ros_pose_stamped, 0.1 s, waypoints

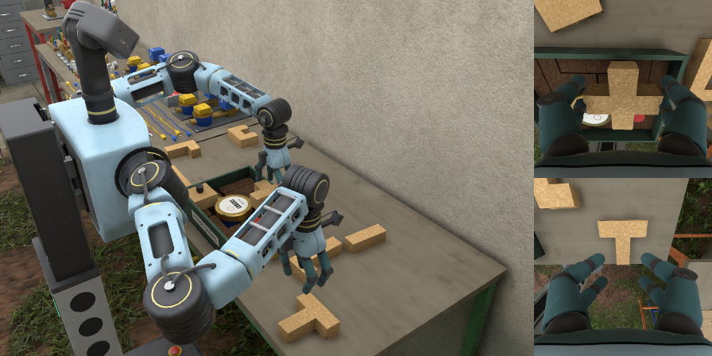R 283 -433 959, 0 0 -100, 0 -100 0, 46, tips 19 -31 131, 19 31 131, -19 31 131, -19 -31 131. L 447 -86 929, 0 -1 -100, 1 -100 1, 99, tips 19 58 131, 19 -57 131, -19 -62 130, -19 61 130. Base. Camera -166 -1022 1660, 45 72 -53, 84 -55 -3
right_pose: {position: {x: 0.2831, y: -0.4326, z: 0.9595}, orientation: {x: -1.000, y: 0.000, z: 0.001, w: 0.001}}
right_gripper: {position: 0.0459}
right_thumb: {thumb_x: 0.0188, thumb_y: -0.0311, thumb_z: 0.1306}
right_index: {index_x: 0.0186, index_y: 0.0310, index_z: 0.1311}
right_middle: {middle_x: -0.0186, middle_y: 0.0311, middle_z: 0.1308}
right_ring: {ring_x: -0.0186, ring_y: -0.0309, ring_z: 0.1307}
left_pose: {position: {x: 0.4467, y: -0.0864, z: 0.9294}, orientation: {x: 1.000, y: 0.004, z: -0.002, w: 0.003}}
left_gripper: {position: 0.0985}
left_thumb: {thumb_x: 0.0186, thumb_y: 0.0575, thumb_z: 0.1311}
left_index: {index_x: 0.0186, index_y: -0.0572, index_z: 0.1311}
left_middle: {middle_x: -0.0186, middle_y: -0.0615, middle_z: 0.1301}
left_ring: {ring_x: -0.0186, ring_y: 0.0613, ring_z: 0.1301}
base: {forward: 0.0000, left: 0.0000, turn_left: 0.000}

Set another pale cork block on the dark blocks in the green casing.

right_pose: {position: {x: 0.2828, y: -0.4327, z: 0.9595}, orientation: {x: -1.000, y: -0.004, z: 0.002, w: 0.001}}
right_gripper: {position: 0.0463}
right_thumb: {thumb_x: 0.0188, thumb_y: -0.0313, thumb_z: 0.1306}
right_index: {index_x: 0.0186, index_y: 0.0313, index_z: 0.1307}
right_middle: {middle_x: -0.0186, middle_y: 0.0314, middle_z: 0.1308}
right_ring: {ring_x: -0.0186, ring_y: -0.0312, ring_z: 0.1308}
left_pose: {position: {x: 0.4456, y: -0.0856, z: 0.9148}, orientation: {x: 1.000, y: 0.004, z: -0.002, w: 0.002}}
left_gripper: {position: 0.0990}
left_thumb: {thumb_x: 0.0186, thumb_y: 0.0577, thumb_z: 0.1310}
left_index: {index_x: 0.0186, index_y: -0.0575, index_z: 0.1310}
left_middle: {middle_x: -0.0186, middle_y: -0.0180, middle_z: 0.1306}
left_ring: {ring_x: -0.0186, ring_y: 0.0174, ring_z: 0.1301}
base: {forward: -0.0006, left: 0.0000, turn_left: 0.000}
